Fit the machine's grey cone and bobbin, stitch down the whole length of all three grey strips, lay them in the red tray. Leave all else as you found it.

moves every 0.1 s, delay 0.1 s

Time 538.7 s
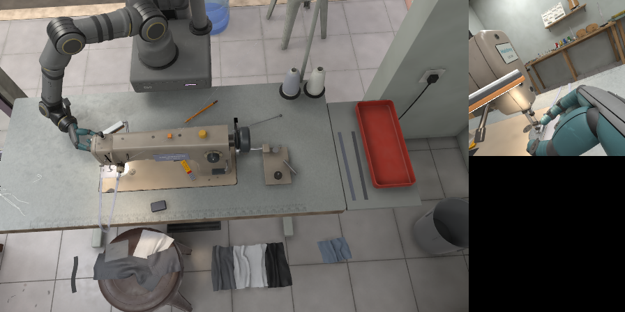C565 R379779396596526487487499401014t513521604i513558605m505537562e374704445

R512493519503520489500
R519489519502518489500
R532482519501513492500
R543477517500508495500
R546482511
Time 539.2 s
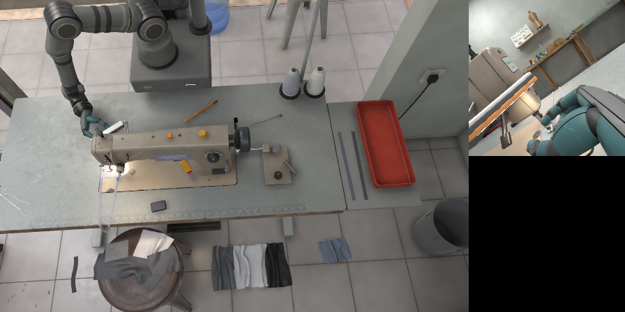C565 R387774403592513463462506408014t513521604i513558605m505537562e374696452

R540491505
R527504498
R516512493
R508517489
R503518486
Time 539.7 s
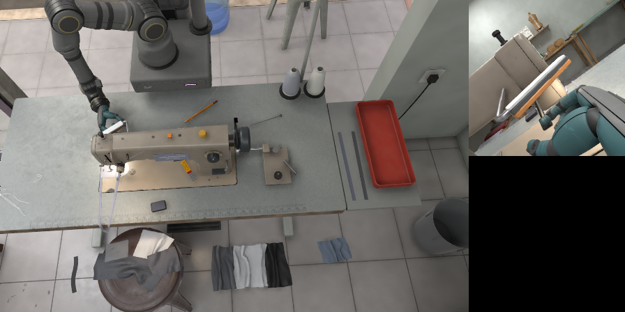C565 R400773404591512461460506408013t513521604i513557605m505537562e377691452

R502517484
R501514484i499502501
R501509488i499503501
Ri498504501
Ri499502500
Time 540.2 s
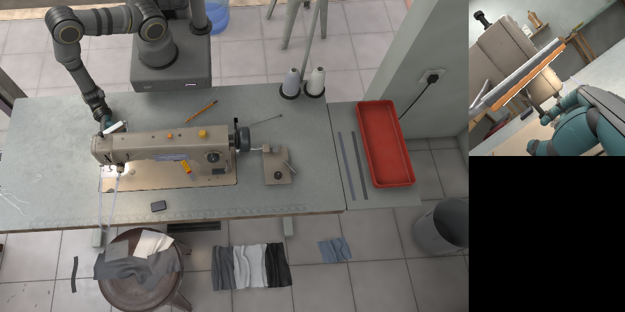C565 R401779399592512461461506408014t513521604i513558606m505537562e376697448

R500500500i500501500
hold
R498500500
R490500503
R478499506i500500499
R463496511i500499500
